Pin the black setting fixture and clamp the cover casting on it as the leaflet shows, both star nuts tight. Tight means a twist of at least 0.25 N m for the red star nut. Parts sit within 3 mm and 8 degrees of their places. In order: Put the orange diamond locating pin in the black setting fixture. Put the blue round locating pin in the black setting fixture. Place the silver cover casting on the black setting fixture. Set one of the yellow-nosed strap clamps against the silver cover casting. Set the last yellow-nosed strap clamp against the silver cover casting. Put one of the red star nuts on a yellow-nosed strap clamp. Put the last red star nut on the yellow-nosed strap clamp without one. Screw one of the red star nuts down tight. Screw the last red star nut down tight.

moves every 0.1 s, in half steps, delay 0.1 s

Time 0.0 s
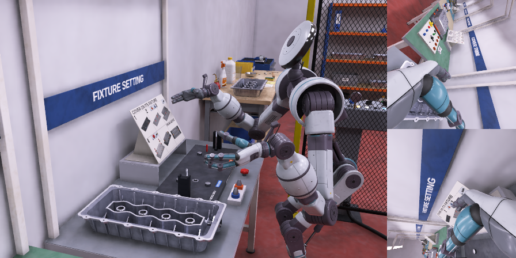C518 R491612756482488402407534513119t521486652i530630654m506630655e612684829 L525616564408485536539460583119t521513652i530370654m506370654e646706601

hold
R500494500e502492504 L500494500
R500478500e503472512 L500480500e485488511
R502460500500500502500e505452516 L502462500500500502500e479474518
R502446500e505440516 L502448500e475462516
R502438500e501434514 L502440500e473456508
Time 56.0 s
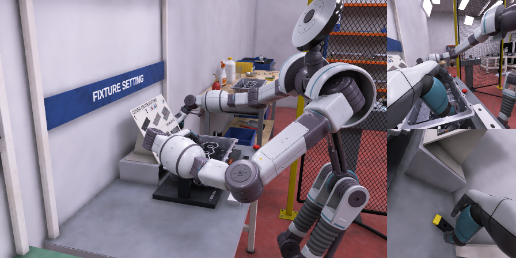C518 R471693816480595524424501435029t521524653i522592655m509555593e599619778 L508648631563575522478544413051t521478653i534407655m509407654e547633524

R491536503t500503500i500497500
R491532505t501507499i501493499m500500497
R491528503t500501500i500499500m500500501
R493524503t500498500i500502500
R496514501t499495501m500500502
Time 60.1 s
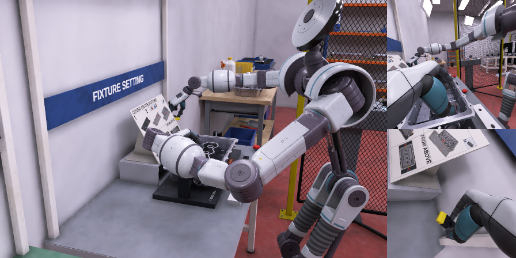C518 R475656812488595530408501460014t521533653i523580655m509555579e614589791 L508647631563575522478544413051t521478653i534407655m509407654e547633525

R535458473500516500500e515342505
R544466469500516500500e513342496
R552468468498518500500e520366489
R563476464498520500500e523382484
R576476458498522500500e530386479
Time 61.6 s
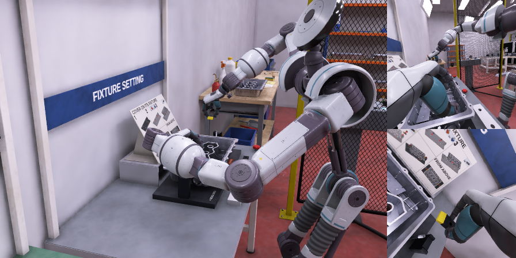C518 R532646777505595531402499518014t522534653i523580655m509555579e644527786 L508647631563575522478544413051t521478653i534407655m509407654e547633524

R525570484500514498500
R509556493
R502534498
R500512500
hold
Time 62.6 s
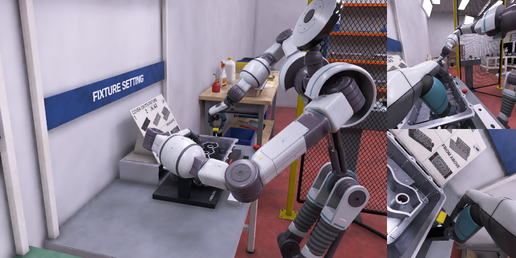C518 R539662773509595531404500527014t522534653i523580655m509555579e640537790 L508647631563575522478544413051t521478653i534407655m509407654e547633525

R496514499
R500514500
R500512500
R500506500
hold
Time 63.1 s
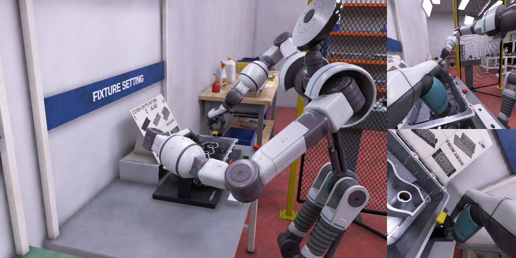C518 R538667773510595531404502527014t522533653i523580655m509555579e638541791 L508647631563575522478544413051t521478653i534407655m509407654e547633524

hold
R500508500
R500518500
R500522500
R500518500
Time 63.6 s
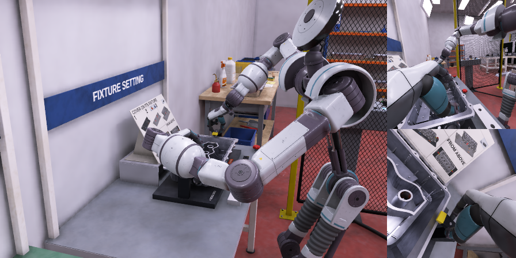C518 R538669773510595531404502527014t522533653i523580655m509555579e637542791 L508647631563575522478544413051t521478653i534407655m509407654e547633524

R500510500
hold
Rt500515496i502487496
hold
R500506502t500511498i502490498
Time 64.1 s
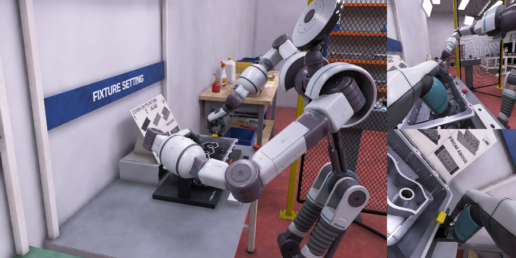C518 R538671773510594531404501527014t522534653i523580655m509555579e636544792 L508647631563575522478544413051t521478653i534407655m509407654e547633524

R500504502t500504499i500496499
R500502500t501500500i500501500
Rt500499500
R500502502
Rt500499500i500501500
Rt500497500i499503500
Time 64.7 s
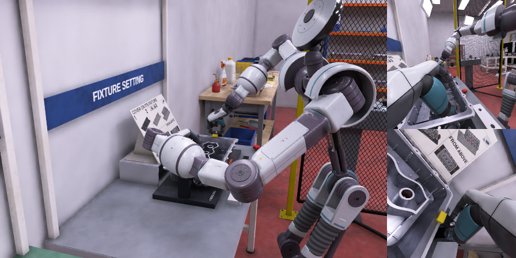C518 R538671773510595531404501527017t522531653i523582655m509555579e636544792 L508648631563575522478544413051t521478653i534407655m509407654e547633525

Rt500493500i499508500m500499504
R500496500t500490500i499510500m500499508
R502482500i499509500m500498509
R502462500t500496500m500500508
R500440500m500500506
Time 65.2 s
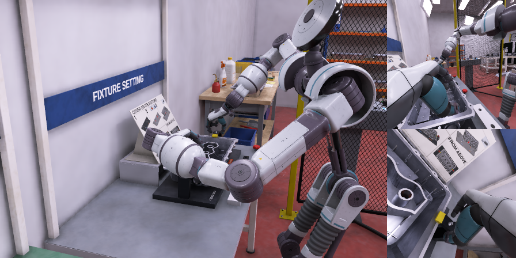C518 R539669773510594531404501527031t522522653i522593655m509554587e637543791 L508648632563575522478544413051t521478653i534407655m509407654e547633524

R495428505500500502500m500501504
R480426523
R465434539
R465452539498502502500m500500501
R473470530
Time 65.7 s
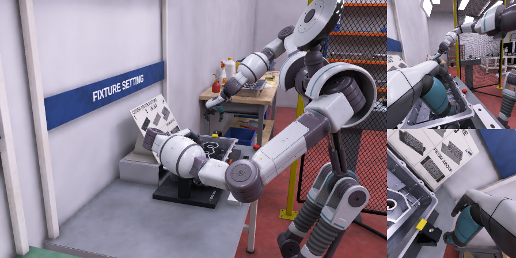C518 R534651778509595531404500527032t522521653i521594655m509554592e642532788 L508647631563575522478544413051t521478653i534407655m509407654e547633525

R485484516
R497494504502500500500
hold
R500500500
hold
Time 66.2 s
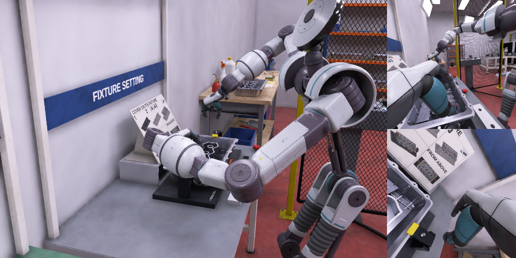C518 R531648781509595531404500528032t522521653i521594655m509554593e642530787 L508647631563575522478544413051t521478653i534407655m509407654e547633525

B494497500
B482490501
B470482501
B459476501
B452472500
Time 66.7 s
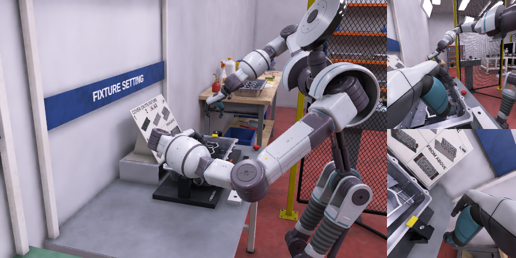C518 R538648786509594531404500528032t522521653i521594655m509554593e648530792 L516648636563574522478545413051t521478653i534407655m509407654e554633528

B447470501
B447470501
B450471502
B457475501
B465480501
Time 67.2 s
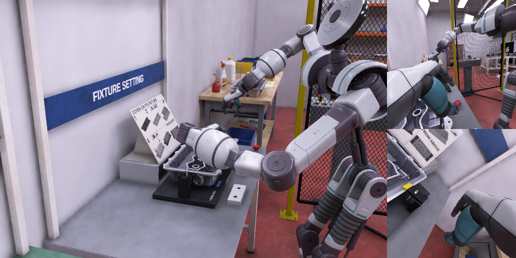C518 R566648804508595531404500527032t522521653i521594655m509554593e674530809 L544647654563575522478544413051t521478653i534407655m509407654e580633545

B476486500
B488493500
hold
hold
hold
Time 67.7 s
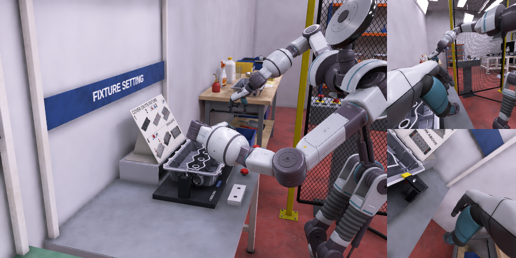C518 R574648809508595531404500527032t522521653i521594655m509554593e685530816 L552647659563575522478544413051t521478653i534407655m509407654e591633552

hold
hold
hold
hold
hold
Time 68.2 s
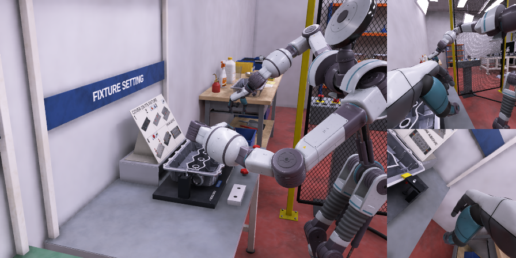C518 R574648809508595531404500527032t522521653i521594655m509554593e685530816 L552647659563575522478544413051t521478653i534407655m509407654e591633552

hold
hold
R502510500e494502499 L504510503e508534514
R504530501500500498500e485506493 L504532501500500498500e519582532
R504550501e477514490 L504554501e522616540
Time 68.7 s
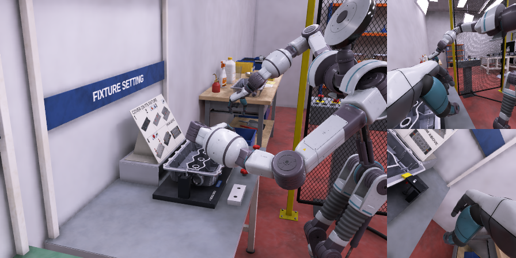C518 R574650809509595531404500527032t522521653i521594655m509554593e684530816 L552649659563575522478544413051t521478653i534407655m509406654e592635553

R498552500500500498500e480522488 L500556500500500498500e517616542
R496548499e484526489 L500548500e512600537
R500540500e490524490 L500538500e505582531
R502534500500500502500e496522489 L500530502e501572529
R500526500e500520488 L500522500500502502500e498566526
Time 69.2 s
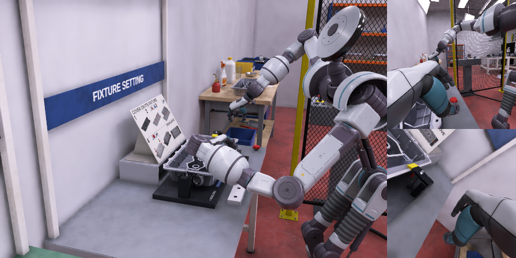C518 R574663809510594531404501527032t522521653i521594655m509554593e679536813 L552663659564574523479545413051t521478653i534407655m509406654e597664563

R498514500500500502500e502512486 L498512500e496554524
R496500499 L498498500500500502500e497526518
R498496500500500502500 L498494500
hold
hold
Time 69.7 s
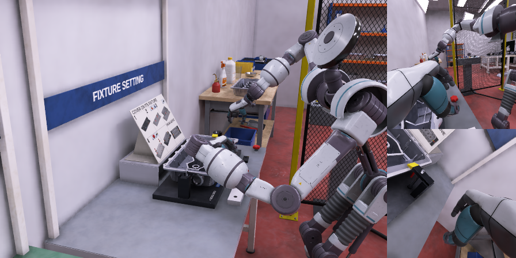C518 R573665809508595531404500527032t522521653i521594655m509554593e679539811 L552664659562575523479544413051t521478653i534407655m509406654e596674568

hold
Lt500501500i500498500m500501500
L500502500t500508502i498489502m499511496
Lt500520502i495480502m498530475
Lt500530500i492474500m499537451
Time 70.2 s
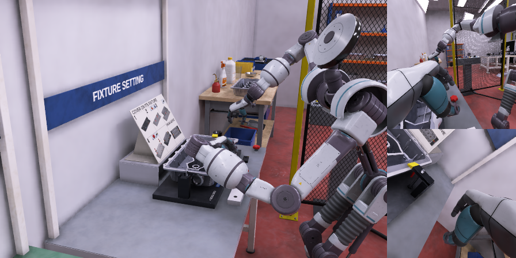C518 R573665809508595531404500527032t522521653i521594655m509554593e679539811 L552665659563575522479544413056t521482654i533400656m508413652e596674568

Lt501524498i492479497m501526450
Lt500517497i492483496m501509469
Lt500508498m501501485
Lm500500493
hold
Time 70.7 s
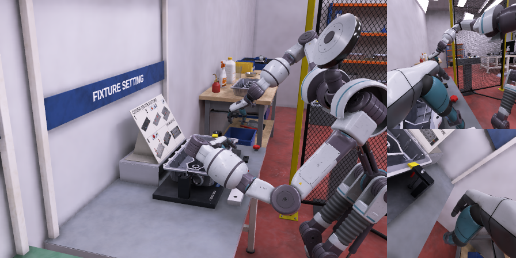C518 R573665809509595531404500527032t522521653i521594655m509554593e679539811 L552665659563575522479544413085t521513652i522371653m508445596e596674568

R506500499498500502500t500498500i500502500 L506502503498498500500t500497501i500509502
R521500497489500502500t500495500i500505500 L519504509499492496500t500493501i500513502
R539500495481502505500 L538508517497482493500t500490501i500515501
R558498492472502509500 L559512524495472491500t500489500i500512500
R571498490467502513500 L572514531496466489500t500490500i500510500
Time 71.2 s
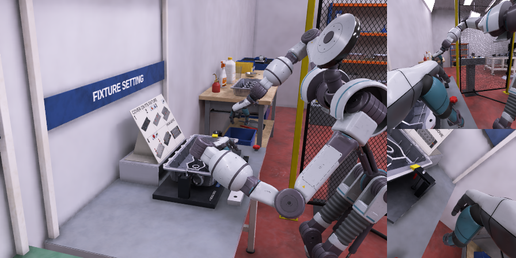C518 R579666808506597521404500528038t522517653i521599655m509554593e684536809 L557666662563573527488543410069t521505653i521386655m508446593e600677566

R577498491463502512500 L577516534496464487500t500490500i500510500
R575500490463502512500 L575518537496464485500t500489500i500511500
R572502492463504512500 L568518542496464485500t500488500i500511500
R572504492461504512500 L563518547496464487500t500488500i500511500
R574502492462502510500 L558520551496464487500t500489500i500505500
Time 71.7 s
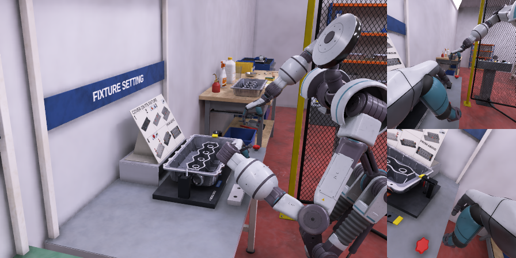C518 R598665803494599490405498531039t522517653i521599655m509554593e705531801 L576670673560567544523538410045t521488653i521402655m508446593e623690559

R574502494464502510500 L555520556496462487500t500490500i500505500
R574504494464502510500 L548522561496462487500t500501500i500502500
R567508499463502512500 L541520566496464487500t500498500i500507500m500500498
R550518505464502510500 L534522573496464487500t501500500i500502500m501500500
R531530511464502510500 L528522576496462487500t500495500e571536557
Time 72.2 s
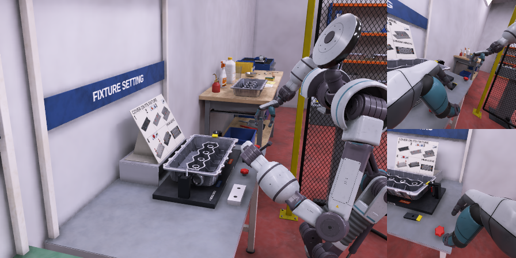C518 R617666800483589458406497533039t522517653i521599655m509554593e714528796 L589675689551563559555529422033t521481653i522409655m508446592e643698561

R507544515464502510500 L519522576494462487500t500495500m500500501e571536571
R489554518464502510500 L509520577494464489500t500497500i501504500e559528571
R474566520464502510500 L501520577494464489500t499500500i500501500e535516557
R469574515468502509500 L491520576494462487500t500499500e516510549
R470576499477502506500 L483520576494462489500e505508554
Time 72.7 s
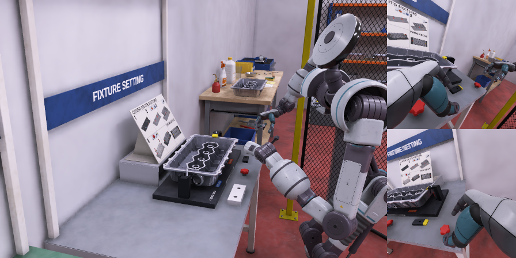C518 R615679804474569432406500535039t522517653i521599655m509554593e705544808 L591681710536560571581517444028t521476653i522411655m509446593e657706577

R478570488487502504500 L477518577494462489500i500499500e512510573
R487554483495502503500 L475520577494464489500e535512603
R494534487 L477526575496466489500e553510615
R499516494 L484542568495474493500
L493552554496482497500
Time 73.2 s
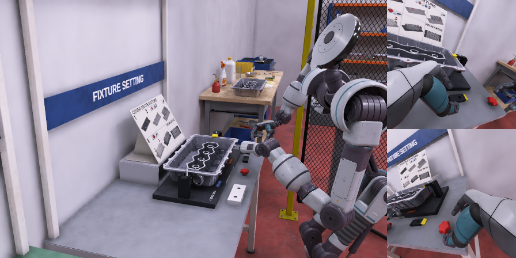C518 R611693801471561426407500536039t522517653i521599655m509554593e696562816 L584686730520560578596505472027t521475653i522410655m509446593e663708598

L498550536
L503538521498496500500
L503520509
hold
R500500500
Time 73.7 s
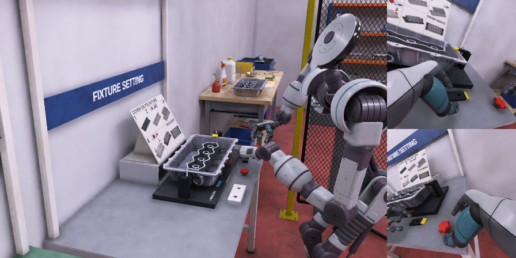C518 R611693800471562427407500536039t522517653i521599655m509554593e696562816 L584696737516561578597503477027t521475653i522410655m509446593e670708607

hold
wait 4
R495510491t500503500i500497500 L498506510e488500498
R487520480t500504500 L497512520e478500496
R483524471t500509499i500493499m500500498 L497518528500500498500e468498495
R481524470t500501500i500499500m500501500 L497518532e461498491
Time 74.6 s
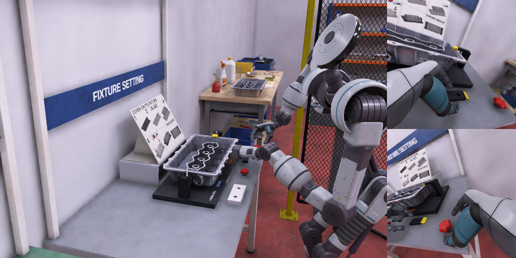C518 R610695798471562427407500536036t522519653i522597655m509554593e696564816 L583697739516561577597503477027t521475653i522410655m509446593e668708607

R484522473m500500501 L499520530e461496491
R486518475m500500501 L502518527e476498498
R492510486 L502516523502498500500e485498504
L501514520e486498502
R500500500 L500508512
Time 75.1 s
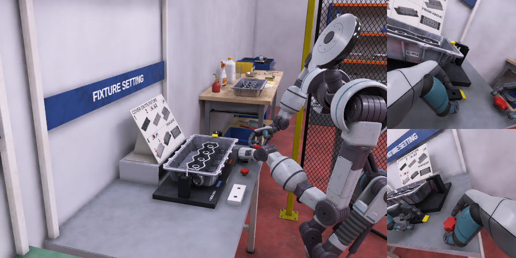C518 R606700792471562427407500536034t522520653i522596655m509554593e693569818 L583702747516561578598502478027t521475653i522410655m509446593e660707606

Li499497500
hold
Lt498500500i499496500
hold
Li499495501
Rt500504500i500496500 Lt499497500i500498500
Rt500505500i500495500 L498508502t499495500
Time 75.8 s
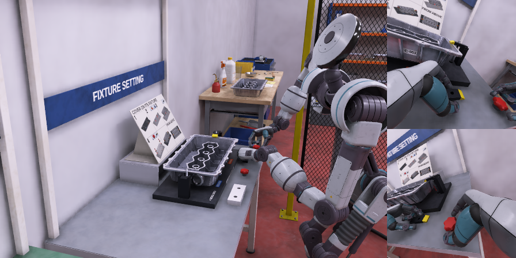C518 R606700792471562427407500536034t521520653i522596655m509554593e693569818 L584702748515560578598503479026t522475653i522411655m508446593e659707606

Rt500505500i500495500 Li500499500
Rt500504500i501494500 Lt498495500
Rt500504500i501494500 Lt498495500
Ri501494500
Rt500504500i501495500 Lt497495500
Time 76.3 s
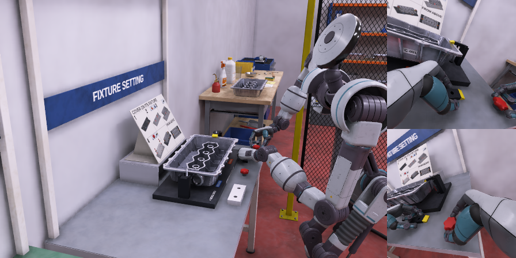C518 R606700792471562427407500536024t522527653i523587655m509554593e693569818 L584703749515560578598503479020t524469654i523412655m508446593e659707606

Rt499504500i500495500 Lt497495499
Rt499500500i500499500 Lt497495499
Rt500505499i500494499m500500499 Lt497495499
Rt501510498i501489497m500499496
Rt501514497i502485496 Lt498497500
